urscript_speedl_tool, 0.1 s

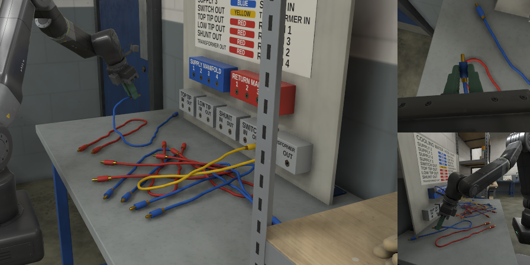R -235 394 1618, 32 88 34, 73 1 -69, 13. Base. Camera 498, 0 31 95, 100 -1 0

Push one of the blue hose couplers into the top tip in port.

speedl(in_tool([-0.040, 0.233, -0.046, -0.27, 0.00, 0.57]), a=5)
rq_move(254)
set_base([0.000, 0.000, 0.00])
